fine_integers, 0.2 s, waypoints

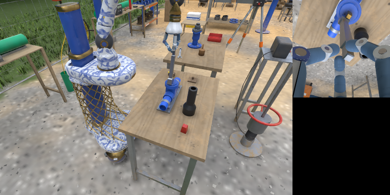R 476 76 1054, 2 -13 -99, 100 1 2, 15, tips 0 -12 143, 17 7 145, -16 6 145. Base. Camera 711 -794 1433, -33 70 -64, 91 41 -2
47553,7629,105426,21322,21618,-1218,1486,0,-1163,14286,1667,671,14499,-1569,569,14452,0,0,0

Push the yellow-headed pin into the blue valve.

44156,8100,105204,21312,21597,-1092,2811,0,-2163,14587,1967,1071,14599,-1969,1069,14652,-9,-4,-1
